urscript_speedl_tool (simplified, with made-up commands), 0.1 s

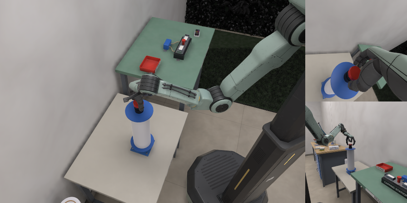R -87 871 724, 0 100 0, -37 1 93, 62, tips 19 15 148, 31 95 150, 8 97 150, -14 51 74. Base. Camera 1300, -1 77 64, 100 2 0

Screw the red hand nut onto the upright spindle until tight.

speedl(in_tool([-0.003, 0.002, -0.009, 0.00, 0.00, 0.00]), a=5)
rq_move(120)
set_thumb([0.000, 0.000, 0.000])
set_index([0.000, 0.000, 0.000])
set_middle([0.000, -0.010, 0.000])
set_ring([0.000, -0.006, 0.011])
set_base([0.000, 0.000, 0.00])
